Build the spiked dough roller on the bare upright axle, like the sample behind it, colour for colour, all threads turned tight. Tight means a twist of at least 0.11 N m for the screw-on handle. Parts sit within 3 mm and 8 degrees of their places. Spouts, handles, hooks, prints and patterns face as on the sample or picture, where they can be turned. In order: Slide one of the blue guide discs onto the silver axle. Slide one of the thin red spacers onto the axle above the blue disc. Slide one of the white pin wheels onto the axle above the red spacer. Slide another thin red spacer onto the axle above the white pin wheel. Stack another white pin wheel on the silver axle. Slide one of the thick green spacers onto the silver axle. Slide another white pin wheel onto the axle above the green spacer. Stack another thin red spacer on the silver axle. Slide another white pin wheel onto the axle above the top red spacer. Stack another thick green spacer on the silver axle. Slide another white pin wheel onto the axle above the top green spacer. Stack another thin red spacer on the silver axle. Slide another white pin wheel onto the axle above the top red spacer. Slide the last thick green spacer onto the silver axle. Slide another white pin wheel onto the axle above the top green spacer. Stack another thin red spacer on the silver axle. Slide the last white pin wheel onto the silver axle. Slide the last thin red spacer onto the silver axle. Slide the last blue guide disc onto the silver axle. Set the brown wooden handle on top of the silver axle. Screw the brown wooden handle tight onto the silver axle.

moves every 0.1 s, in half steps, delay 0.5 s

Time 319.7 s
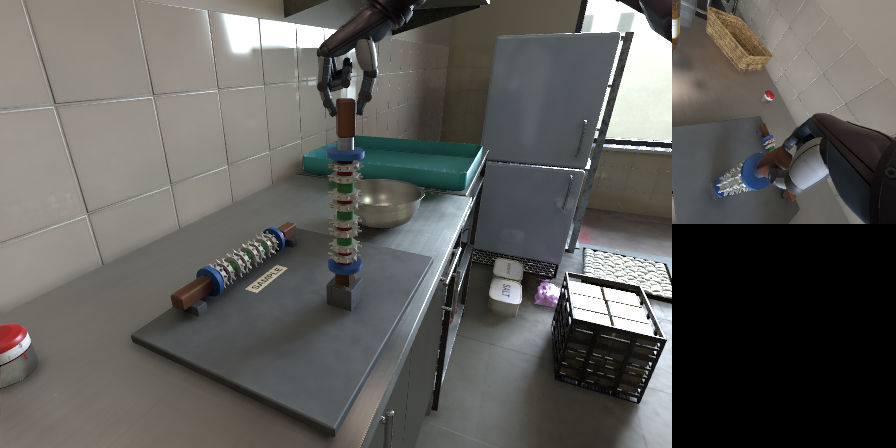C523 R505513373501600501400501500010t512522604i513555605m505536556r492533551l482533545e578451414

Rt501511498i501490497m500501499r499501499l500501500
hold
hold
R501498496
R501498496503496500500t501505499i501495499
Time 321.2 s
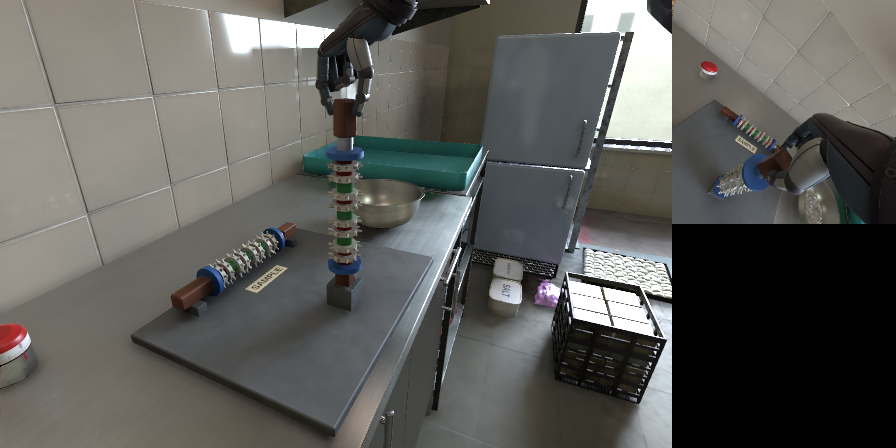C523 R504513373501600500411501546017t512519604i513560605m505538553r491535547l482535543e572443405

R500500500500398500500r500500502l500500501
R500500497500390500500m500500501r500500502
R499500494499402502500
R499500494499428502500
R504500495500458500500
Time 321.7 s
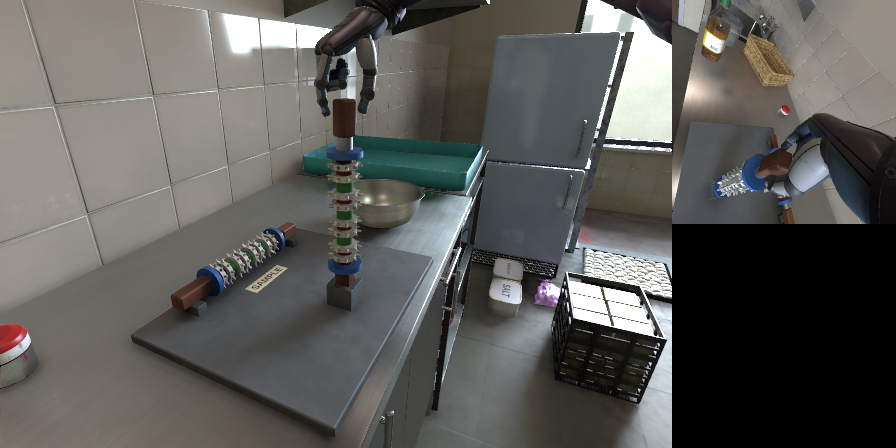C523 R505513373501600501410501456024t512514604i512565605m505537560r492534553l482532549e580458420

hold
R502498497
hold
Rt500502500i500497500
R500500497502504501500t500505500i500495500e504492501
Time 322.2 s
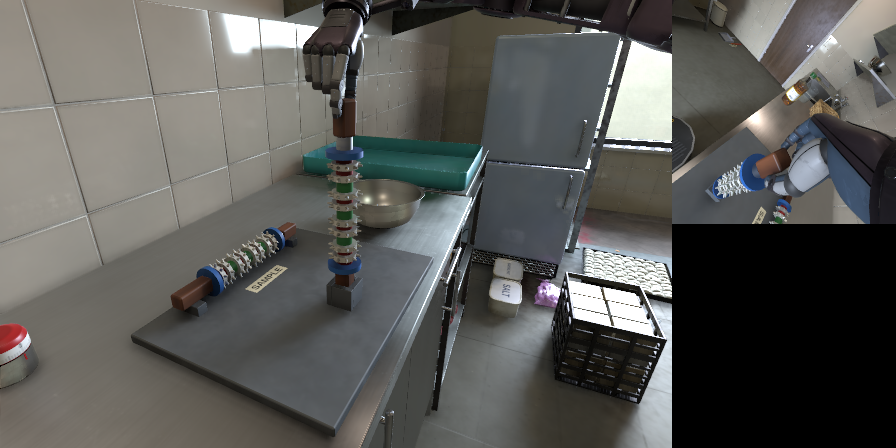C523 R504513373500600500471500404023t512514604i512564605m505537562r492534555l482532550e570473420

R501500498502510501500i500495500e510490503
R502498497500524500500t500504500i500495500
R502498497500538500500t501500500i500498500
R502498497500560500500t501504499i501495499
R502500497500582500500t501506499i501493499m500500497r500500498l501501498e547460511
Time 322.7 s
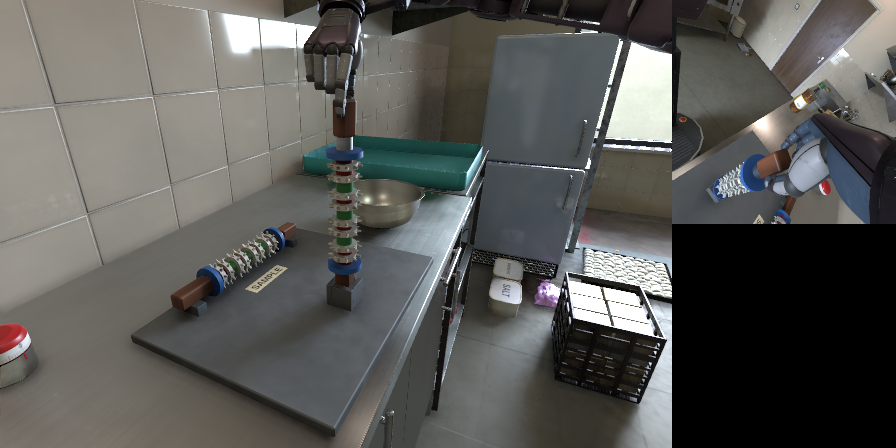C523 R504513373500600500478500402023t512515604i512564605m505537562r492534555l482532550e568474419

R501498496500594500500t500506499i501493499
R502498494500596500500t500506499i500494499r500500497
R502498494500596500500t500507499i500494498m500500497l500500498
R501498496499596502500t502508499i501493498r500500498e503428464
R500498497499598502500t502509498i501491497m500500497r500500498l500500498
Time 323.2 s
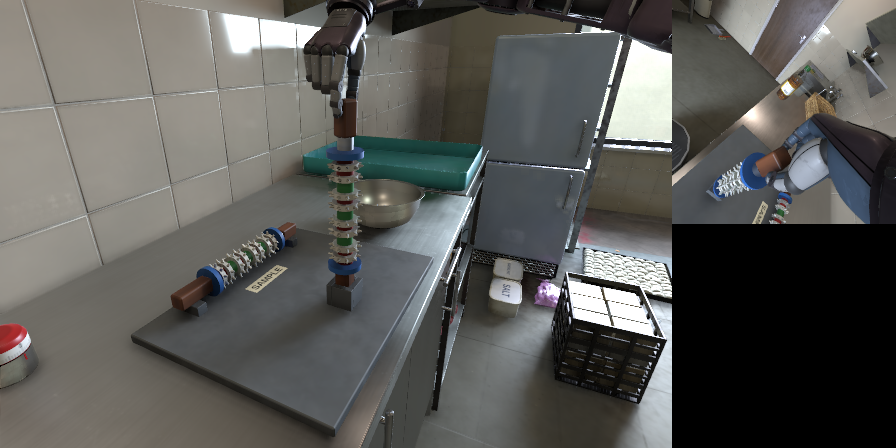C523 R504513373500600501452501412016t513519604i513559605m505537562r492534555l482532550e574470421

R500498497502600501500m500500497r500500498
R497498498502600501500t501511497i501489497r500500498l501501498
R497498498502600501500m500500498r500500498e449458432
R500498497499592502500m500501498r500501498l500501498
R501498496500572500500
